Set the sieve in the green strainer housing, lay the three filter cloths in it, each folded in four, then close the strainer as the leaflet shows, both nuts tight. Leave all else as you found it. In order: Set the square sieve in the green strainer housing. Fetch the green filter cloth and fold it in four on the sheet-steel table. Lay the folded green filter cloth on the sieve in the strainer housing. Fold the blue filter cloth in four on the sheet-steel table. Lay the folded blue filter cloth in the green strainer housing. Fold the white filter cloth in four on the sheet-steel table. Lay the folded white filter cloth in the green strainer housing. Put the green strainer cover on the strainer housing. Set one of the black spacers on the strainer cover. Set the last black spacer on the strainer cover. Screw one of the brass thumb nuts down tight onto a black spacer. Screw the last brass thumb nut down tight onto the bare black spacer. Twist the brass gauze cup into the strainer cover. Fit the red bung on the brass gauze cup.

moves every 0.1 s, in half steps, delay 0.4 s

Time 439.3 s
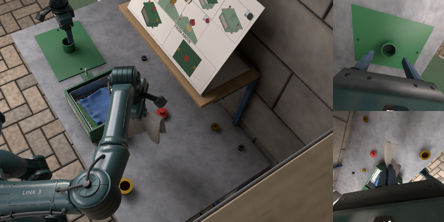C558 R496733394520597515481519404004e476677311 L415772508500600500448500586079e343701493

R471498547508524501500
R471496547509524503500e489486544
R473496547509524503500e489490544
R473498547508524501500e489496544
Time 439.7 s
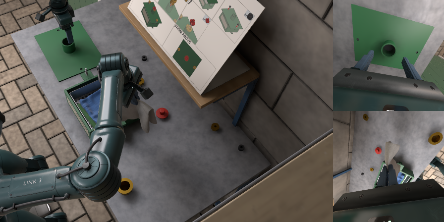C558 R490732405523596516463524410004e475675320 L415772508500600500448500586079e343701493

R471498547508524501500e487496545
R470500550510524500500e485498547
R468504554510522500500e482500552
R467514556509520503500
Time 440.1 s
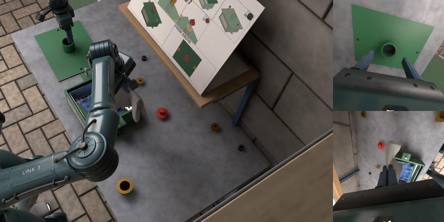C558 R484731415525595518447529420004e473673329 L415772508500600500448500586079e343701493

R465522556507518505500
R468528552507516503500
R473528545504512501500
R479524534505506503500
